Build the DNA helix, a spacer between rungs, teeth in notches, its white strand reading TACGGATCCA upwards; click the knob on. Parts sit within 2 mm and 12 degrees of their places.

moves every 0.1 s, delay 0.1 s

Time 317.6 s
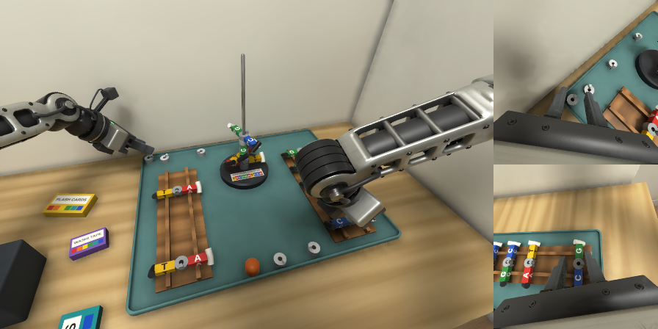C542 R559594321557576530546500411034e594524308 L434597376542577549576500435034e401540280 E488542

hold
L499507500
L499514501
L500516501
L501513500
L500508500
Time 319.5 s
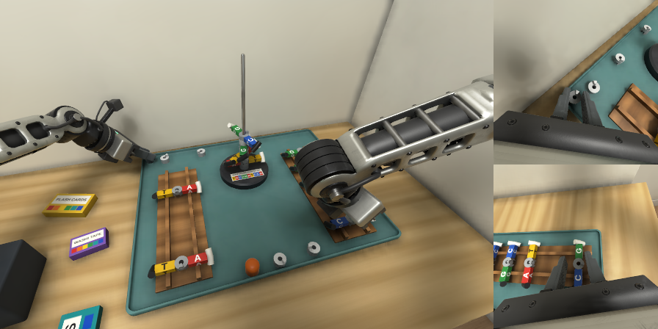C542 R559594321557576530546500411034e594524308 L434604377542577549576500435022e402544280 E488542

L502477500500498500500
L506467500500495500500
L513459499500492500500
L519456498500490500500
L524456498499489500500
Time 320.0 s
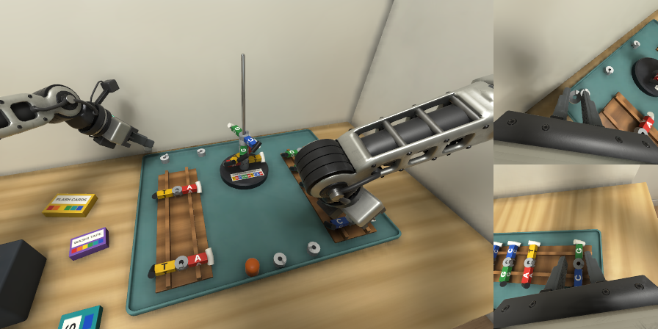C542 R559594321557576530546500411034e594524308 L437590376538576552581500441022e399534279 E488542

L526458498499488500500e509459500
L528459498500488500500e514459502
L529459497500489500500e517462502
L529460497500489500500
L529461497499488499500
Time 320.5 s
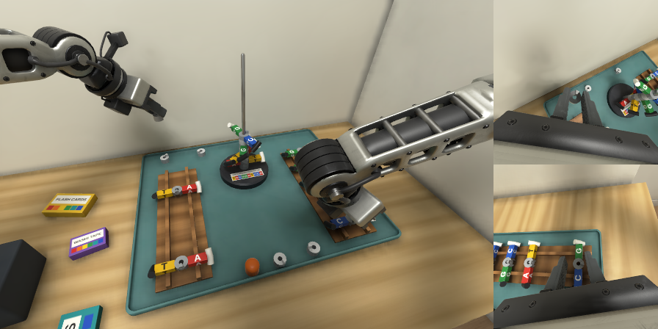C542 R559594321557576530546500411034e594524308 L451567375526577559591500459022e405513279 E488542

L531462497500488499500
L532463497500489500500
L533463497500489500500
L534463497500488500500
L535465496500488500500
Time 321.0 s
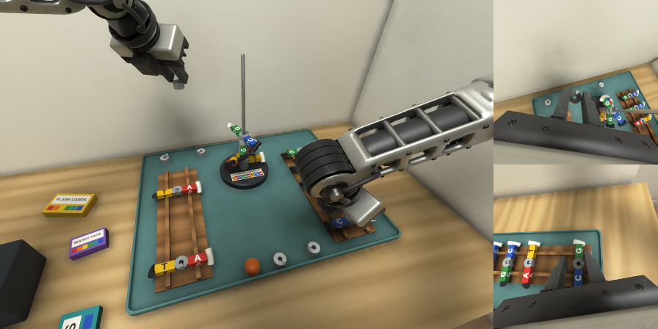C542 R559594321557576530546500411034e594524308 L468546373513577563598500479022e419498280 E488542

L535467496500489500500
L536469496500489500500
L537472495500489500500
L535479496500491500500
L530487497500494500500
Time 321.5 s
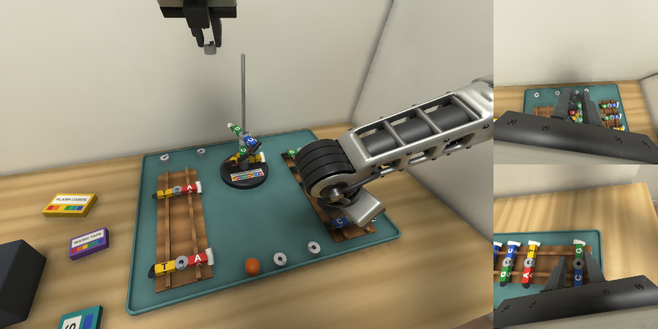C542 R559594321557576530546500411034e594524308 L487529371499577564600500501022e441489281 E488542

L521494498501497500500
L513499498
L505501499
hold
hold
